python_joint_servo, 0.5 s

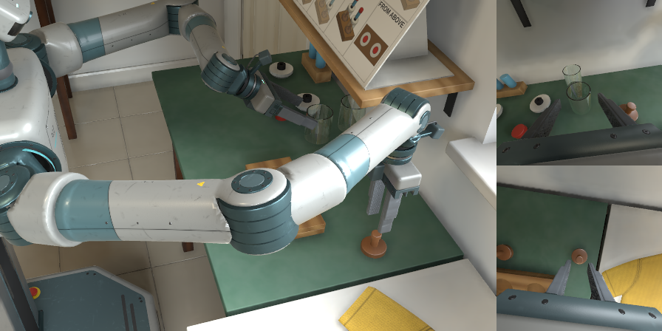R joints 110 35 -108 69 -73 90 -149, 729 -311 898, 0 0 -100, 1 -100 0, 41. L joints 89 28 -87 118 35 -92 89, 710 74 893, 82 1 -57, 1 -100 0, 91. Torso joints 521. Base. Camera 251 -992 1720, 21 72 -66, 96 -27 1
right.servo_j([1.911, 0.613, -1.879, 1.209, -1.278, 1.567, -2.595])
right.gripper.move(0.041)
left.servo_j([1.552, 0.482, -1.526, 2.063, 0.609, -1.610, 1.549])
left.gripper.move(0.091)
torso.move(0.521)
base.move(0.000, 0.000, 0.000)

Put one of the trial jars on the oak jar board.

right.servo_j([1.913, 0.612, -1.878, 1.209, -1.277, 1.568, -2.595])
left.servo_j([1.520, 0.469, -1.561, 1.931, 0.562, -1.490, 1.510])
torso.move(0.520)
